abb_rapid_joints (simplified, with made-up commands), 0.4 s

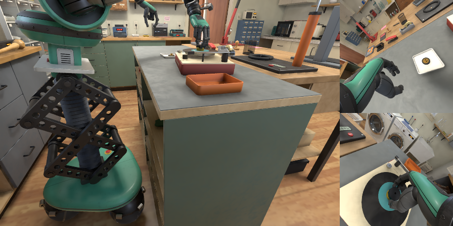R joints 118 13 -116 67 94 -109 143, 578 -145 966, 0 0 -100, -12 -99 0, 37, tips 15 16 124, 24 68 126, 6 68 126, -10 40 66, -21 39 60. L joints 86 76 -55 118 74 -83 40, 500 298 1049, 0 0 -100, -100 0 0, 35, tips 15 -22 124, 24 -72 125, 6 -72 125, -10 -40 66, -21 -39 60. Torso joints 214. Base. Camera 18 -861 1057, 42 78 -47, 88 -47 1
T_ROB_R: MoveAbsJ [118.2,12.9,-115.6,67.0,93.8,-108.9,142.7], v10, fine, tool0;
T_ROB_R: g_MoveTo 36.7;
T_ROB_R: Set_thumb [15.3,16.4,124.3];
T_ROB_R: Set_index [23.9,67.8,125.7];
T_ROB_R: Set_middle [5.9,68.5,125.7];
T_ROB_R: Set_ring [-10.0,40.0,66.3];
T_ROB_R: Set_little [-21.5,39.1,59.7];
T_ROB_L: MoveAbsJ [85.8,76.0,-55.1,118.4,73.6,-82.7,39.8], v10, fine, tool0;
T_ROB_L: g_MoveTo 35.0;
T_ROB_L: Set_thumb [15.3,-21.9,124.1];
T_ROB_L: Set_index [23.6,-71.5,125.3];
T_ROB_L: Set_middle [5.8,-72.1,125.1];
T_ROB_L: Set_ring [-9.9,-40.1,66.3];
T_ROB_L: Set_little [-21.4,-39.1,59.6];
Set_torso [213.9];
Set_base [0.0,0.0,0.0];

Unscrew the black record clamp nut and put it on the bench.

T_ROB_R: MoveAbsJ [124.6,28.1,-116.8,94.5,77.4,-87.6,112.1], v300, fine, tool0;
T_ROB_R: g_MoveTo 17.3;
T_ROB_R: Set_thumb [16.9,46.7,116.8];
T_ROB_R: Set_index [22.0,54.0,121.2];
T_ROB_R: Set_middle [5.9,54.9,120.0];
T_ROB_R: Set_ring [-10.0,40.0,63.3];
T_ROB_R: Set_little [-20.5,39.1,56.7];
T_ROB_L: MoveAbsJ [85.6,76.1,-55.2,118.4,73.4,-82.4,39.9], v10, fine, tool0;
T_ROB_L: Set_thumb [15.4,-21.7,124.1];
T_ROB_L: Set_index [23.5,-71.3,125.4];
T_ROB_L: Set_middle [5.8,-72.3,125.2];
T_ROB_L: Set_ring [-9.9,-40.1,66.5];
T_ROB_L: Set_little [-21.1,-38.9,60.1];
Set_torso [215.4];
Set_base [0.1,-0.1,0.0];
